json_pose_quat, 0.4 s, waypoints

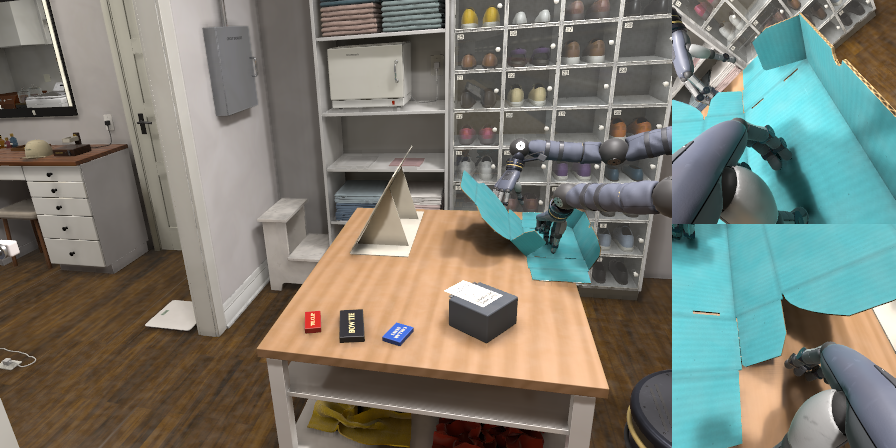R 685 -259 870, -15 -4 -99, 56 82 -12, 96, tips 15 -12 123, 21 106 124, 4 106 125, -13 107 122, -28 105 102. L 571 40 858, 11 0 -99, -13 99 -1, 49, tips 15 -15 124, 24 -80 125, 7 -77 125, -10 -41 61, -22 -40 55. Base. Camera 725 1599 1523, 31 -88 -36, -95 -30 -7
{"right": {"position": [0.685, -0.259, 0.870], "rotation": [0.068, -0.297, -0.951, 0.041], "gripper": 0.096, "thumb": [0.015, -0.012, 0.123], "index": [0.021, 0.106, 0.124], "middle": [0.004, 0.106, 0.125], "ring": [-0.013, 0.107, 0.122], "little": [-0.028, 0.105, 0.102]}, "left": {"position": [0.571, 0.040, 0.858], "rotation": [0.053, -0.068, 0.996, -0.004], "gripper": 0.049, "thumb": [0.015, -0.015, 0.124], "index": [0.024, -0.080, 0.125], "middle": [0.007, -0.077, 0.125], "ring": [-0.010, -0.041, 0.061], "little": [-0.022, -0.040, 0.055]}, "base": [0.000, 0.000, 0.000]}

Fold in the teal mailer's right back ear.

{"right": {"position": [0.668, -0.247, 0.881], "rotation": [0.037, -0.216, -0.975, 0.045], "middle": [0.004, 0.106, 0.126]}, "left": {"position": [0.570, 0.044, 0.839], "rotation": [0.049, -0.065, 0.997, 0.004], "gripper": 0.034, "thumb": [0.015, -0.020, 0.124], "index": [0.024, -0.078, 0.126], "little": [-0.021, -0.039, 0.056]}}
